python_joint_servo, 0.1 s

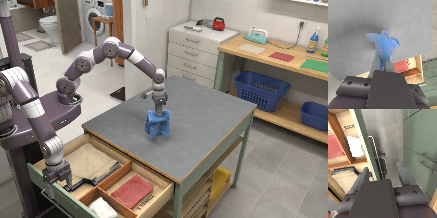R joints -2 33 11 105 0 31 2, 453 -176 981, 0 0 -100, 0 -100 0, 78. L joints 36 39 8 81 0 50 22, 452 471 1044, 2 2 -100, 84 -53 1, 16. Torso joints 777. Base. Camera 1283 -611 1911, -50 69 -52, 79 61 4
right.servo_j([-0.033, 0.583, 0.200, 1.826, -0.006, 0.533, 0.039])
right.gripper.move(0.078)
left.servo_j([0.623, 0.674, 0.142, 1.417, -0.005, 0.876, 0.387])
left.gripper.move(0.016)
torso.move(0.777)
base.move(0.000, 0.000, 0.000)

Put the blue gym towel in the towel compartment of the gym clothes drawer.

left.servo_j([0.603, 0.684, 0.140, 1.402, 0.003, 0.876, 0.236])
left.gripper.move(0.009)
